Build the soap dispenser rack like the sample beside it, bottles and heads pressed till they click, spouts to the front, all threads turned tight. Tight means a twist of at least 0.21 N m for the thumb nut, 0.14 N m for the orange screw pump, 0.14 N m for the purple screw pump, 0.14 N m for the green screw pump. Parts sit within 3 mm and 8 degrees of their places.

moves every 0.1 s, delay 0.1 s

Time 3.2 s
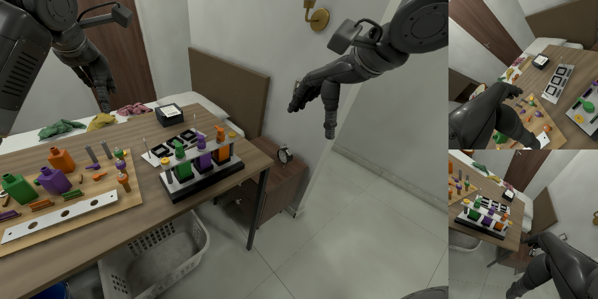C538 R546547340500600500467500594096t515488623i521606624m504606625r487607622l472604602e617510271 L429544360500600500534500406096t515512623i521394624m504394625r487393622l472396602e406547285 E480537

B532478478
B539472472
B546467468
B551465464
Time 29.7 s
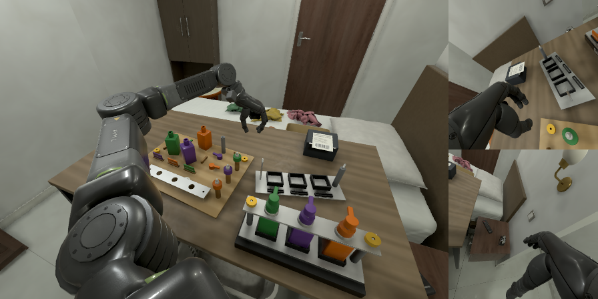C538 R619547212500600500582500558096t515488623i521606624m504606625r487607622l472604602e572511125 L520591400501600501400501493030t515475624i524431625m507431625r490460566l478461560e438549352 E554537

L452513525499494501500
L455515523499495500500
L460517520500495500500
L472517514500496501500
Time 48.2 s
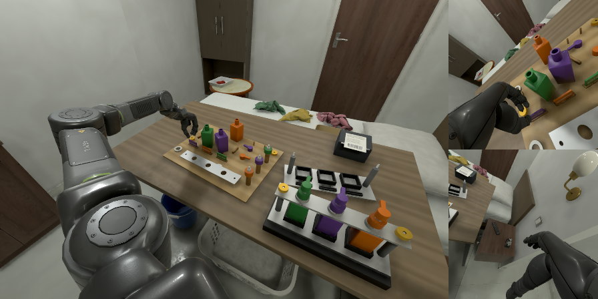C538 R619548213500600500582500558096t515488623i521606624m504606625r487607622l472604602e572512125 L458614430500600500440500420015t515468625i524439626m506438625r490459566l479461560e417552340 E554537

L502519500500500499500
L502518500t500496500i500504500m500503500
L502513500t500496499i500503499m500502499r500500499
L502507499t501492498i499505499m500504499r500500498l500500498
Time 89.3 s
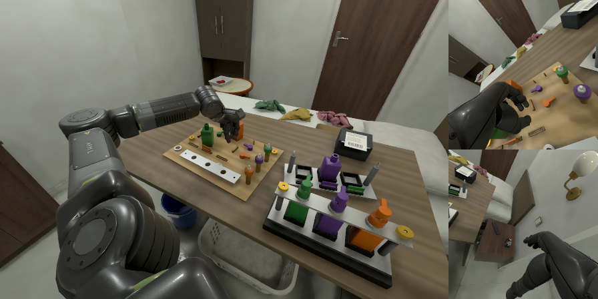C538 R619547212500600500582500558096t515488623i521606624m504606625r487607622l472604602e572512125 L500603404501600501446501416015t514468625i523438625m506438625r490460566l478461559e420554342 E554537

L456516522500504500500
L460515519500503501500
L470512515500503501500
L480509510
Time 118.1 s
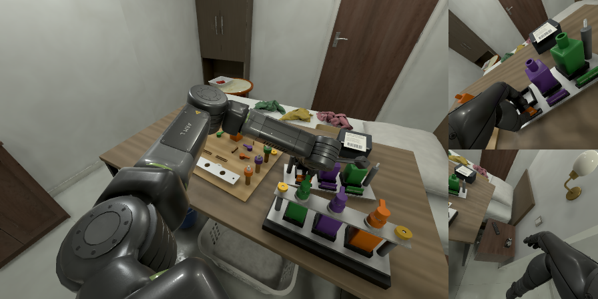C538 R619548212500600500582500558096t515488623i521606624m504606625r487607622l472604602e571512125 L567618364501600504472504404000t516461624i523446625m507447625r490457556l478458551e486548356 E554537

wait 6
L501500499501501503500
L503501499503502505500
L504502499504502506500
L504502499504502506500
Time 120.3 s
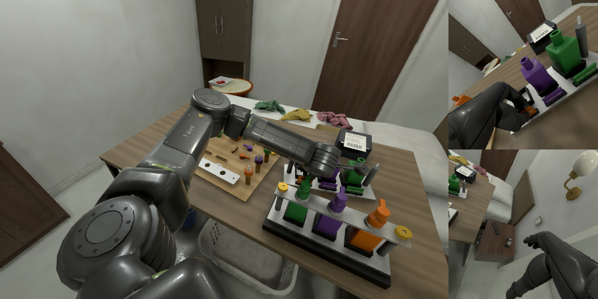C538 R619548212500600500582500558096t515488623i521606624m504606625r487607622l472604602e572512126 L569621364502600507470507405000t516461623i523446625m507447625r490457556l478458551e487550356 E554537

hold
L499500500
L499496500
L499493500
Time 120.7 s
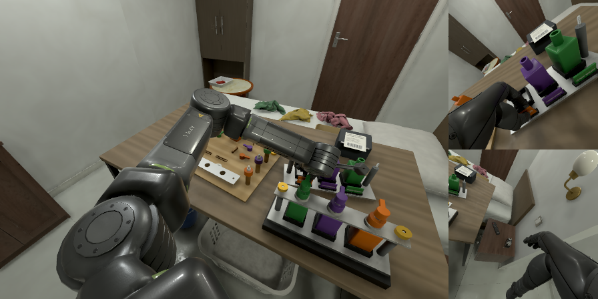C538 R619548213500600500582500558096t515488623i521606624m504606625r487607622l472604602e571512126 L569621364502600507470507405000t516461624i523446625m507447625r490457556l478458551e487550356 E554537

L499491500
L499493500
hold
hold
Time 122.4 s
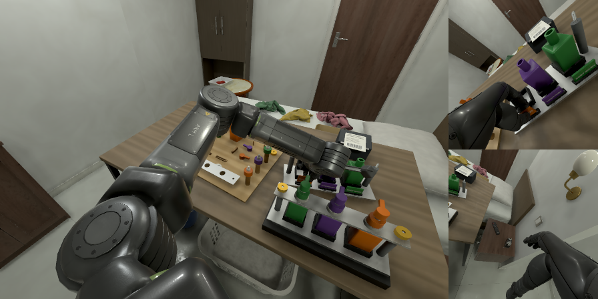C538 R619548213499600500582500558096t515488623i521606624m504606625r487607622l472604602e571512126 L569621364492599510469507405000t515461624i523446625m506447625r490457556l478458551e492548355 E554537

L501501500500500499500
L500502500499500497500
L498502500498500494500
L497503501498500493500
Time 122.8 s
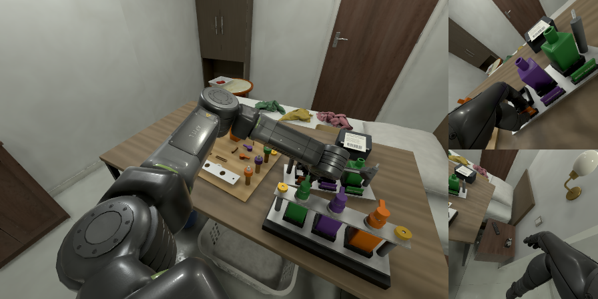C538 R619548213500600500582500558096t515488623i521606624m504606625r487607622l472604602e571512125 L569622364495599510469508405000t515461624i523447625m506447625r490457556l478458551e492549355 E554537

L497503501498500493500
hold
L499500500
hold
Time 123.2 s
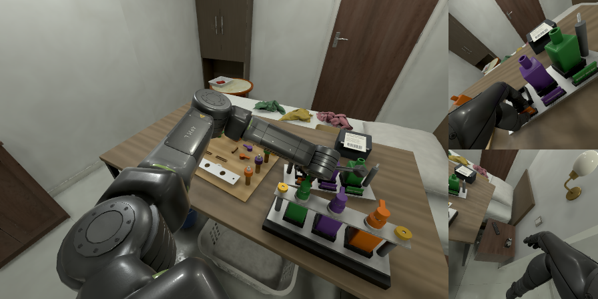C538 R619548213500600500582500558096t515488623i521606624m504606625r487607622l472604602e571512125 L569623364502600508470508405000t515461624i523447625m506447625r490457556l478458551e488551356 E554537

hold
Lt500495498i500502499m500502499
Lt499500500i500501500m500501500
Lt500501500i500499500m500499500
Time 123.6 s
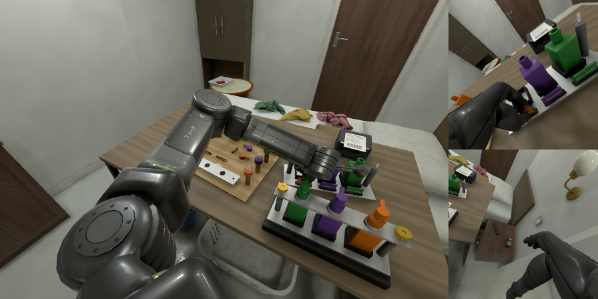C538 R619548213500600500582500558096t515488623i521606624m504606625r487607622l472604602e571512125 L569623364502600508470508405000t515462624i523446625m506447625r490457556l478458551e488551356 E554537

Lt500501500i500498500m500498500
Lt500502500i500497500m500497500
Lt500502500i500497500m500497500
Lt500503500i500496500m500495500r500501502l500501501
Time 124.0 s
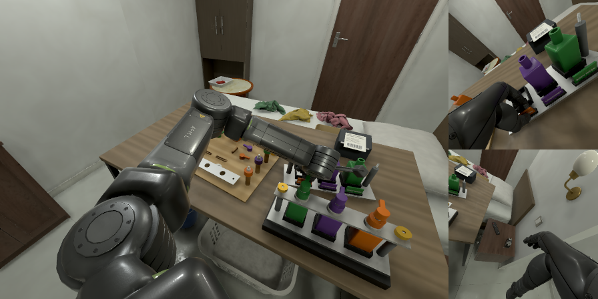C538 R619548213500600500582500558096t515488623i521606624m504606625r487607622l472604602e571512125 L569623364502600508470508405005t515464624i523444625m506444625r490457556l478458551e488551356 E554537

Li500496500r500502504l501502503
Lr500503505l501502505
Lr500501506
hold
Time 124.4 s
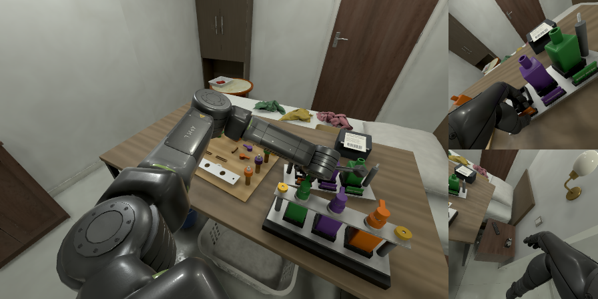C538 R619548213500600500582500558096t515488623i521606624m504606625r487607622l472604602e571512125 L569623364502600508470508405012t515466624i523440625m506440625r490459559l479460554e488551356 E554537

Lr500499503l500500502
Lr500500502
Lr500500502l500500502
Ll500500502
L499499500r500501501
L499494500
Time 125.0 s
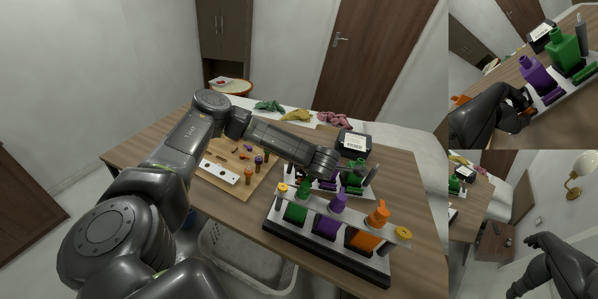C538 R619548213500600500582500558096t515488623i521606624m504606625r487607622l472604602e571512125 L569623364502600508470508405012t515467624i523439625m506440625r490459565l478461559e488551356 E554537

L499486500
L499474500500500499500
L498466501t500504500i500497500m500496500
L495456507500502500500t500509500i500491500m500491500e484479502
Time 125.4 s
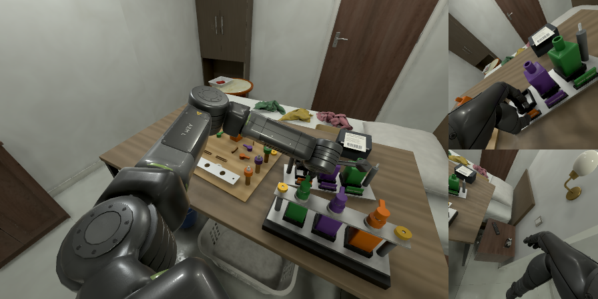C538 R619548213500600500582500558096t515488623i521606624m504606625r487607622l472604602e571512125 L569616364502600507470508405012t515467624i523439625m506440625r490460566l478461559e486549356 E554537

L490453513499505501500t500514500i500486500m500486500e477478502
L482455523499506501500t500517500i500483500m500483500e466482502
L476461531499507500500t500516500i500485500m500485500e461489502
L471472538498507500500e460495501
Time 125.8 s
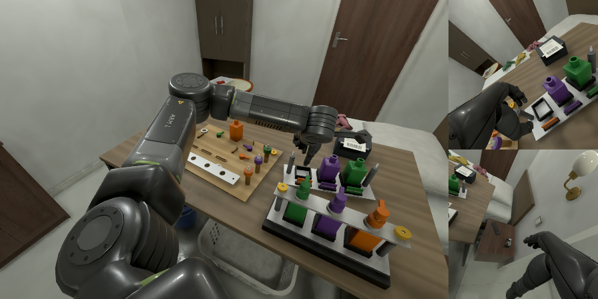C538 R619548213500600500582500558096t515488623i521606624m504606625r487607622l472604602e571512126 L564598371502600507463507407046t515483624i523423625m506422625r490460566l478461559e477541357 E554537

L468480542498507500500
L467486544499506500500
L467490545499506501500
L467494545499507501500
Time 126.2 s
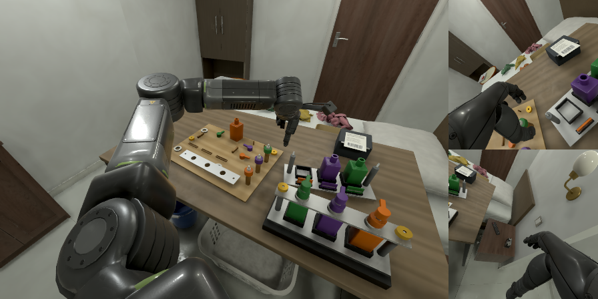C538 R619548212500600500582500558096t515488623i521606624m504606625r487607622l472604602e572512125 L551590388502600504455505411060t515491624i523416625m506416625r490460566l478461559e461541357 E554537

L466497545500507501500e474505496
L466499546500507500500e478505496
L467500545500506500500e485504497
L466504546499506501500e488505497
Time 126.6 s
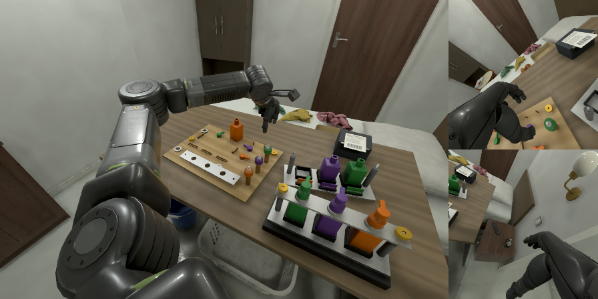C538 R619548213500600500582500558096t515488623i521606624m504606625r487607622l472604602e572512125 L538589407502600503446503416060t515491624i523416625m506416625r490460566l478461559e451543356 E554537

L467504545499507501500
L467505545500507501500
L467507544500507501500
L468508542500506501500
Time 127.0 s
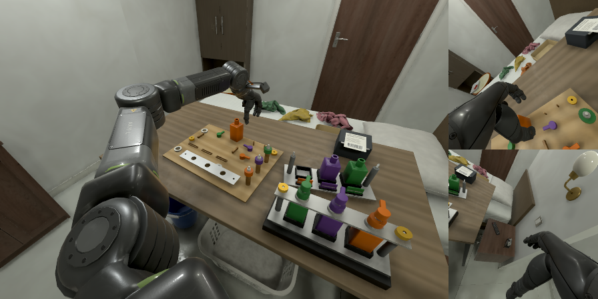C538 R619548212500600500582500558096t515488623i521606624m504606625r487607622l472604602e572512125 L524592425501600501439502421060t515491624i523416625m506416625r490460566l478461559e448545355 E554537

L471509539500506501500
L479508530500505501500
L486507520501503500500
L493503509501502500500
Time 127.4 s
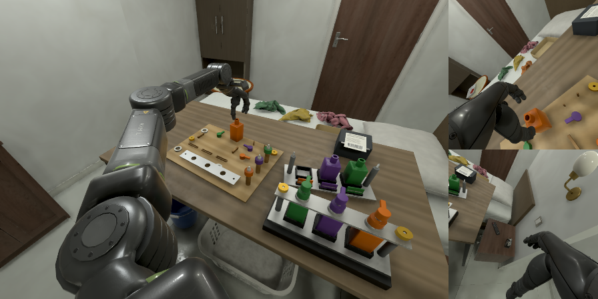C538 R619548212500600500582500558096t515488623i521606624m504606625r487607622l472604602e572512125 L514595438500600500433500426060t515491624i523416625m506416625r490460566l478461559e455548356 E554537

hold
hold
L500499500
L500499500
hold
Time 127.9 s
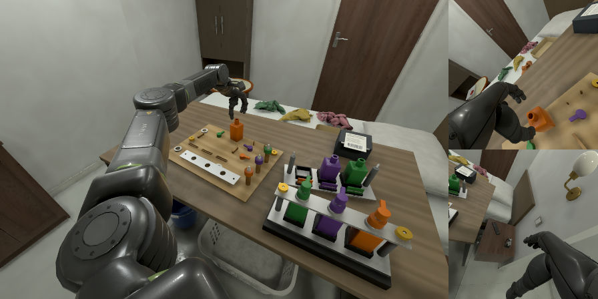C538 R619548212500600500582500558096t515488623i521606624m504606625r487607622l472604602e572512125 L512596441501600500432501427060t515491624i523416625m506416625r490460566l478461559e456549357 E554537

hold
hold
L501498499
hold
hold
L501499499
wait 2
L498503498500501501500
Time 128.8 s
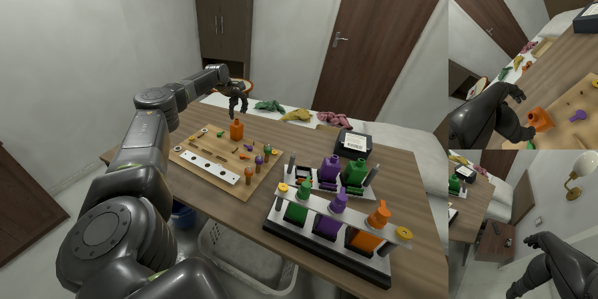C538 R619548212500600500582500558096t515488623i521606624m504606625r487607622l472604602e572512125 L512596441500600501432501427060t515491624i523416625m506416625r490460566l478461559e456549357 E554537

L496509498499503501500
L496521498
L499529499e500507499
L500531499
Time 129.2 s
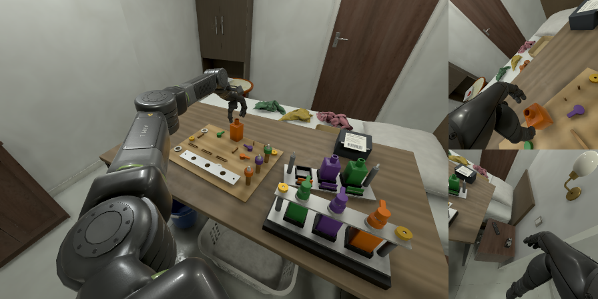C538 R619548212500600500582500558096t515488623i521606624m504606625r487607622l472604602e572512125 L511602441500600500430499429060t515491624i523416625m506416625r490460566l478461559e456550357 E554537

L500526499t500495500i500503500m500503500
L500517499t501494500i500502500m500502500
L500508500t501482499i500508500m500507499r500499498l501500499
L501502499t500499500i500501500m500501500r500500501l501500500
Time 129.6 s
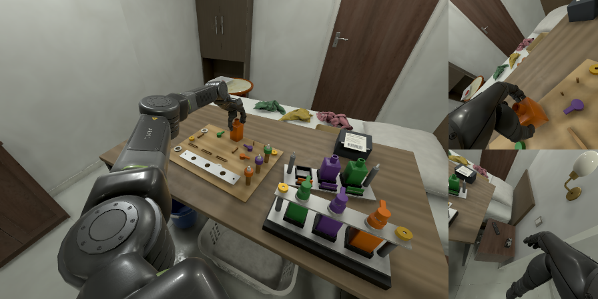C538 R619548212500600500582500558096t515488623i521606624m504606625r487607622l472604602e572512125 L511612441500600500430499429053t515486624i523418625m506418625r490460566l478461559e457554357 E554537

Lt501488498i500507499m500507499r500500499l500500499
Lt500506500i501500500m500500501r500500501l500500501
Lt500502500
Lt500487498i499506500m500506499r500500499l500500499
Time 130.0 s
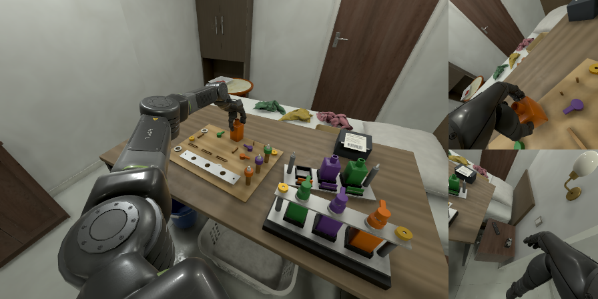C538 R619548212500600500582500558096t515488623i521606624m504606625r487607622l472604602e572512125 L511612441500600500430499429046t515482624i524421625m506421625r490460565l479461559e457554357 E554537

Lt502470493i498515498m500514496r500500497l500500497
Lt503462487i498520496m500519494
Lt504464488r500500497l501499497
Lt504463487i498521495m499520494r500500497
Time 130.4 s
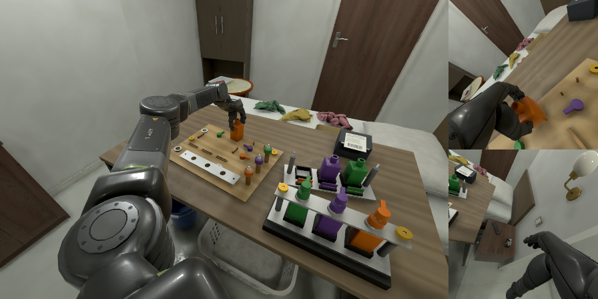C538 R619548212500600500582500558096t515488623i521606624m504606625r487607622l472604602e572512125 L511612440500600500430499429042t515479624i524423625m507422625r490460563l479461557e457554357 E554537

Ll501499498
Lr500500497l500500498
hold
Lt504462486r500499497l500500498
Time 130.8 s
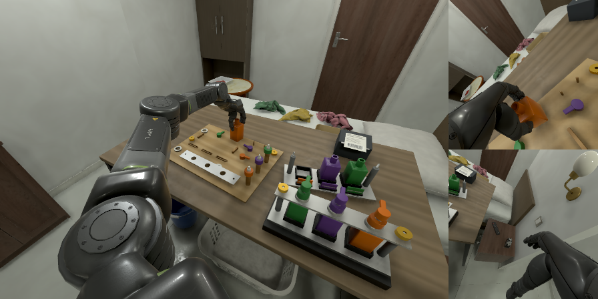C538 R619548212500600500582500558096t515488623i521606624m504606625r487607622l472604602e572512125 L511612441500600500430499429042t515480624i523423625m506423625r491460559l479460554e457554357 E554537

L501496500
L500491499
L506484494501499500500r499499499l500499499
L514478484500497500500
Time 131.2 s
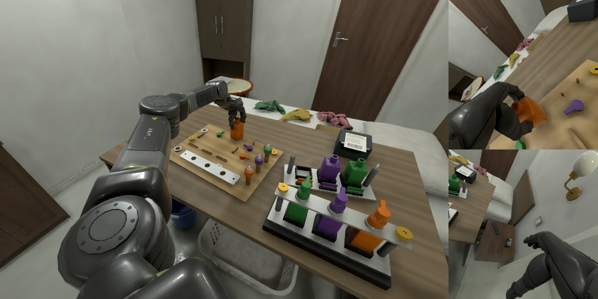C538 R619548212500600500582500558096t515488623i521606624m504606625r487607622l472604602e572512125 L511610440500600500430500428042t515480624i523423625m506423625r491459557l479460552e457553357 E554537

L524473474500494500500
L530470468500492500500r500499499l500499499
L535469464500492500500
Re500500500 L536470463500492500500e500485499
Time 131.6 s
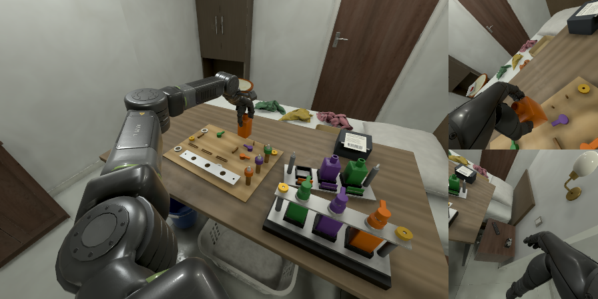C538 R619548212500600500582500558096t515488623i521606624m504606625r487607622l472604602e572512125 L521600430500600500436500423042t515480624i523423625m506423625r490458556l478458551e451549356 E554537

L536472463500492500500
L537473462499492500500
L537474461499492500500
L537475462499492500500
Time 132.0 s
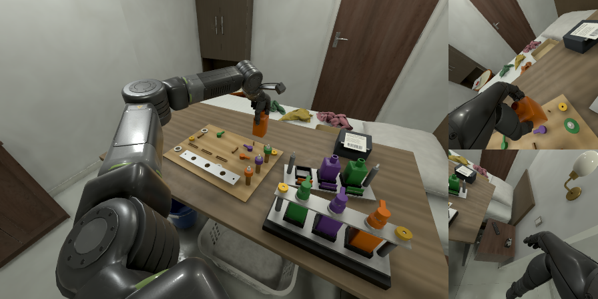C538 R619548213500600500582500558096t515488623i521606624m504606625r487607622l472604602e572512125 L535589415500600500446500416042t515480624i523423625m506423625r490458556l478458551e452543356 E554537

L537478461500492500500e523484501
L538480461500492500500e527482500
L539483459499492500500
L539487459499491500500
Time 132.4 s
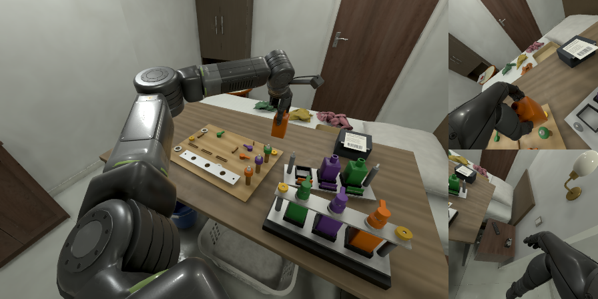C538 R619548212500600500582500558096t515488623i521606624m504606625r487607622l472604602e572512125 L550580399500600500456500410042t515480624i523423625m506423625r490458556l478458551e461537356 E554537

L538495460500492500500
L538504460500492500500e539489495
L533518465499492500500e538495495
L524534474499492500500
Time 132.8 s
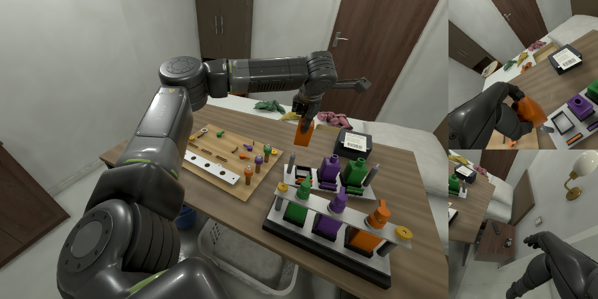C538 R619548212500600500582500558096t515488623i521606624m504606625r487607622l472604602e571511125 L566579382500600500466500406042t515480624i523423625m506423625r490458556l478458551e476532355 E554537

L514546485500494500500
L505549494500497500500
L500540499
L498530501
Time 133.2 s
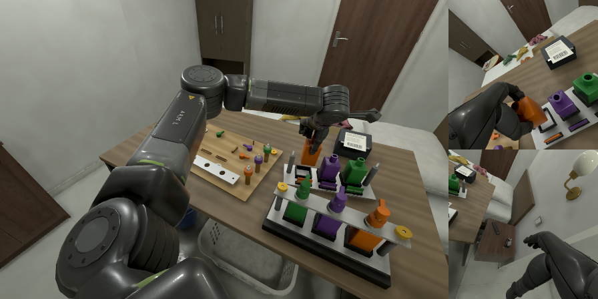C538 R619548212500600500582500558096t515488623i521606624m504606625r487607622l472604602e571512125 L571597376499600499473499404042t515480624i523423625m506423625r490458556l478458551e485537355 E554537

L499517500
L499507500
hold
hold
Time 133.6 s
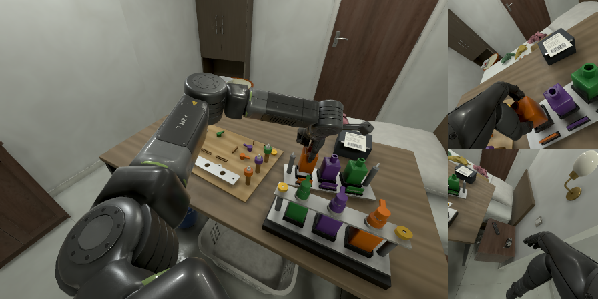C538 R619548212500600500582500558096t515488623i521606624m504606625r487607622l472604602e571512125 L571604377500600499473499404042t515480624i523423625m506423625r490458556l478458551e486541355 E554537

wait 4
L498499501
hold
L499499500t503462486m500519495r500499500
hold
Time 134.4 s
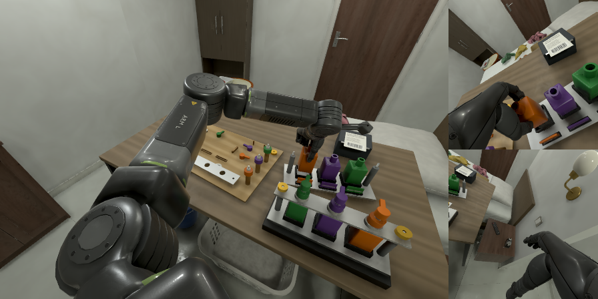C538 R619548212500600500582500558096t515488623i521606624m504606625r487607622l472604602e571512125 L571604377500600499473499404042t515480624i523423625m506423625r490458556l478458551e486541355 E554537

hold
hold
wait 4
L499502499500498500500e503496499
L498505498e503498499
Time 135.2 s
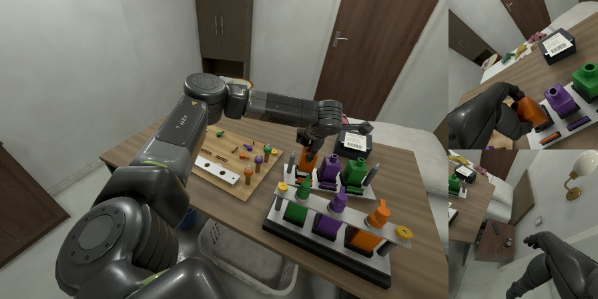C538 R619548212500600500582500558096t515488623i521606624m504606625r487607622l472604602e571512125 L571604377500600499473499404042t514479624i523423625m506422625r490457556l478458551e486541355 E554537

L498506498500498500500
L498507499
L499508500
L500508500
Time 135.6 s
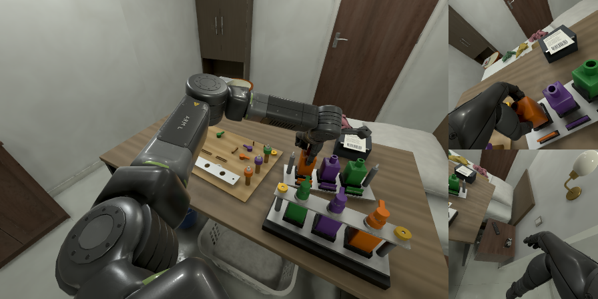C538 R619548213499600500582500558096t515488623i521606624m504606625r487607622l472604602e571512125 L570607376499600499476499403042t514479624i523423625m506422625r490457556l478458551e487542355 E554537

L499510500
L499510500
L499510500
L500510500
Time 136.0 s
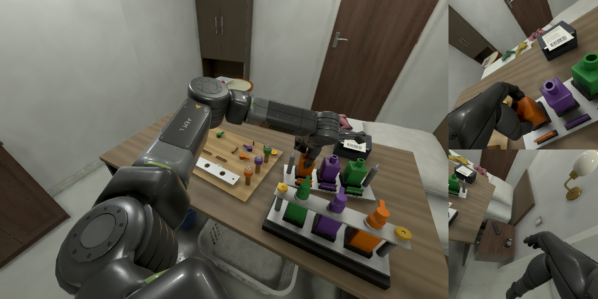C538 R619548213499600500582500558096t515488623i521606624m504606625r487607622l472604602e571512125 L570612376499600499476499403042t514479624i523423625m506422625r490457556l478458551e487544355 E554537

L499513500
L499517500
L498521501
L498522501
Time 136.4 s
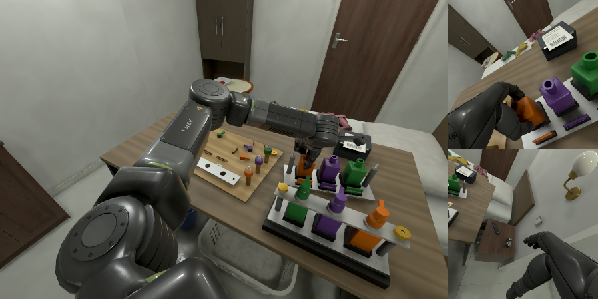C538 R619548213500600500582500558096t515488623i521606624m504606625r487607622l472604602e572512126 L571613377501600500476500403042t514479624i523423625m506422625r490457556l478458551e488545356 E554537

L498517501
L498509500
L499501500
L499496500e498495500
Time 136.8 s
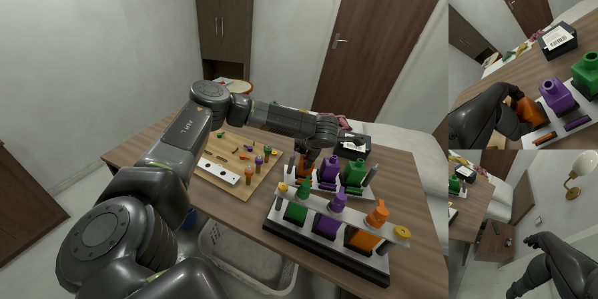C538 R619548213500600500582500558096t515488623i521606624m504606625r487607622l472604602e572512127 L571613377501600500476500403042t513480624i523424625m506423625r490457556l478458551e488545357 E554537

L499495499e498495500
L499495499e499497500
Le499498500
hold
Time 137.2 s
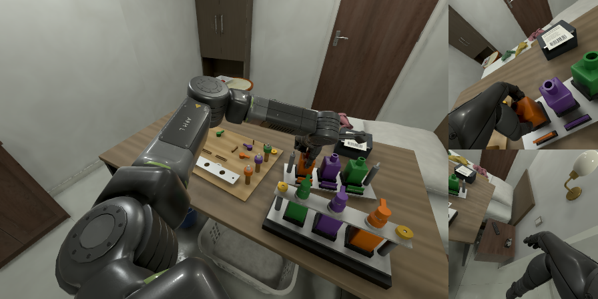C538 R619547212500600500582500558096t515488623i521606624m504606625r487607622l472604602e571511125 L570611376499600499476499403042t514480624i523424625m506423625r490457556l478458551e487543355 E554537

hold
L499497499
L499499499t503470491i499515497m499514495
Lt501489498i500505499m500505499
Lt500501500i500499500m500499500
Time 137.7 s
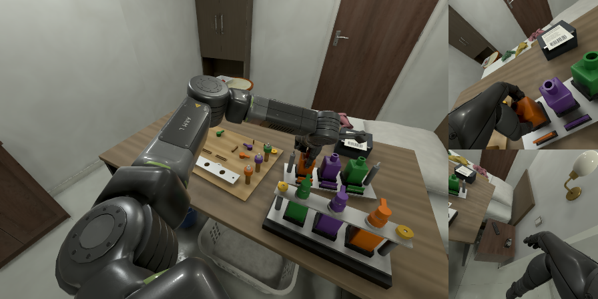C538 R619547212500600500582500558096t515488623i521606624m504606625r487607622l472604602e571511125 L570611376500600500476500403042t514480624i524424625m506423625r490457556l478458551e487543355 E554537

Lt500501500i500499500m500499500
Lt500502500i500499500m500499500
Lt500502500i500498500m500498500
Lt500506500i500495500m500495500r500501501l500501501
Lt501508500i500492500m500493500r500500503l501503503
